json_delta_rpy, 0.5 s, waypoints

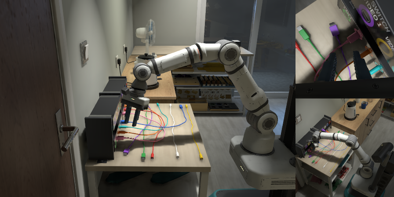R 694 124 119, 24 15 -96, 85 -52 13, 30. Base. Camera 637 1154 624, -2 -93 -36, -100 2 -1

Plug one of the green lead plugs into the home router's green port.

{"arm": {"position": {"x": 16.4, "y": 54.4, "z": -62.8}, "rotation": {"roll": -0.9, "pitch": -1.6, "yaw": 13.7}}}
